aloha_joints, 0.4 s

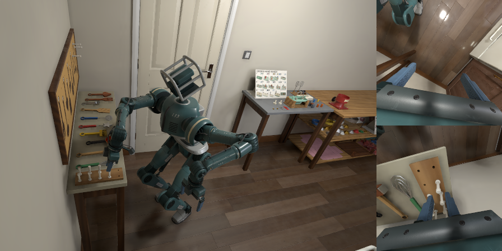R joints 103 -14 -98 45 93 -89 81, 559 92 91, 23 -10 -97, 38 93 0, 28. L joints 19 114 -27 114 109 -76 12, 317 471 57, 0 0 -100, 0 100 0, 110. Torso joints 239. Base. Camera 907 923 961, -61 -58 -54, -75 64 15
[0.336, 1.995, -0.468, 1.997, 1.901, -1.322, 0.216, 1.00, 1.805, -0.247, -1.713, 0.791, 1.620, -1.553, 1.414, 0.26, 0.239, 0.000, 0.000, 0.000]

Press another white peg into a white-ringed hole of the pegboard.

[0.336, 1.995, -0.468, 1.997, 1.901, -1.323, 0.216, 1.00, 1.794, -0.245, -1.718, 0.797, 1.611, -1.543, 1.418, 0.26, 0.239, 0.000, 0.000, 0.000]
